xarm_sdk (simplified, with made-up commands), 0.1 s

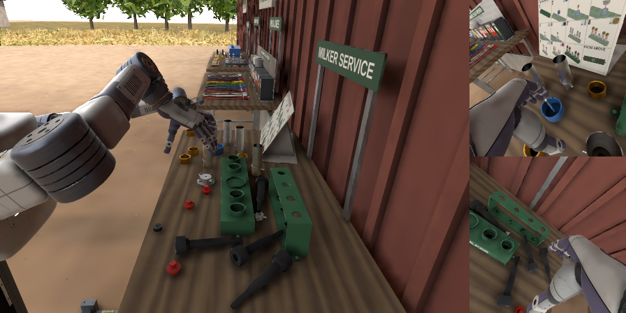R 508 90 330, 0 0 -100, 100 0 0, 96, tips 15 -12 123, 21 106 124, 4 106 125, -13 107 122, -28 104 102. L 523 709 145, 24 -9 -97, -58 -81 -7, 85, tips 15 3 124, 21 -97 125, 4 -97 125, -12 -98 122, -28 -98 106. Base. Camera 593 -609 641, 4 90 -43, 100 -4 1
right.set_servo_cartesian([508.1, 90.2, 329.8, 179.9, -0.1, 90.0])
right.set_gripper_position(850)
right.move_thumb(14.9, -12.0, 123.1)
right.move_index(21.1, 105.6, 124.2)
right.move_middle(3.9, 106.3, 125.3)
right.move_ring(-12.6, 106.7, 121.6)
right.move_little(-28.1, 104.4, 102.2)
left.set_servo_cartesian([523.5, 709.0, 145.2, -175.8, -14.2, -36.8])
left.set_gripper_position(750)
left.move_thumb(15.1, 2.9, 124.2)
left.move_index(21.1, -96.5, 125.5)
left.move_middle(4.1, -97.1, 125.3)
left.move_ring(-12.4, -97.6, 121.5)
left.move_little(-28.2, -97.7, 105.8)
base.move(0.0, 0.0, 0.0)

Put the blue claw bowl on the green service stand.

right.set_servo_cartesian([508.5, 90.7, 329.4, 180.0, -0.1, 90.0])
left.set_servo_cartesian([539.3, 738.6, 128.2, -177.6, -14.8, -27.8])
left.set_gripper_position(752)
left.move_thumb(15.3, 3.1, 124.2)
left.move_index(21.0, -96.4, 125.6)
left.move_middle(4.1, -97.2, 125.3)
left.move_ring(-12.5, -97.6, 121.6)
left.move_little(-28.2, -97.6, 105.8)
